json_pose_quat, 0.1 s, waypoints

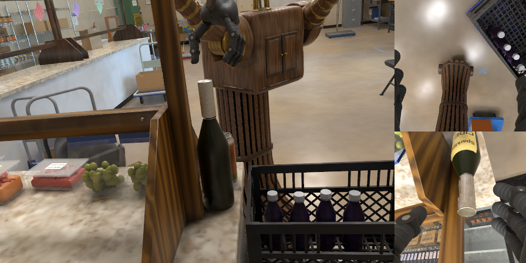R 484 -617 1291, 14 -41 -90, 90 43 -5, 76, tips 0 -49 145, 23 45 146, 0 45 146, -23 45 146. L 667 -4 1311, 0 0 -100, 0 -100 0, 126, tips 0 76 145, 23 -74 147, 0 -74 147, -23 -74 147. Camera 1137 -1113 1415, -79 51 -35, 58 81 -13
{"right": {"position": [0.484, -0.617, 1.291], "rotation": [0.171, 0.517, 0.827, -0.139], "gripper": 0.076, "thumb": [0.000, -0.049, 0.145], "index": [0.023, 0.045, 0.146], "middle": [0.000, 0.045, 0.146], "ring": [-0.023, 0.045, 0.146]}, "left": {"position": [0.667, -0.004, 1.311], "rotation": [0.000, -1.000, 0.000, 0.001], "gripper": 0.126, "thumb": [0.000, 0.076, 0.145], "index": [0.023, -0.074, 0.147], "middle": [0.000, -0.074, 0.147], "ring": [-0.023, -0.074, 0.147]}}

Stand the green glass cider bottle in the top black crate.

{"right": {"position": [0.497, -0.630, 1.287], "rotation": [0.196, 0.567, 0.788, -0.142], "gripper": 0.079, "thumb": [0.000, -0.050, 0.145], "index": [0.023, 0.048, 0.146], "middle": [0.000, 0.048, 0.146], "ring": [-0.023, 0.048, 0.146]}, "left": {"position": [0.667, -0.004, 1.312]}}
